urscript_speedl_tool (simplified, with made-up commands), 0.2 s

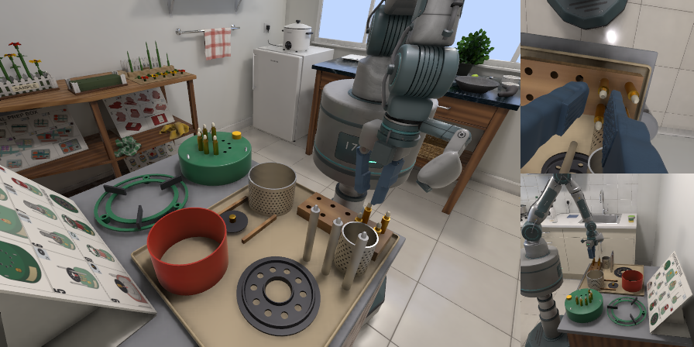R 248 342 427, -1 100 1, 62 1 -79, 22. Base. Camera 454, 1 56 83, 100 -2 0

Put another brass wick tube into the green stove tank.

speedl(in_tool([0.004, 0.010, 0.003, 0.00, 0.00, 0.00]), a=5)
rq_move(194)
set_base([0.000, 0.000, 0.00])
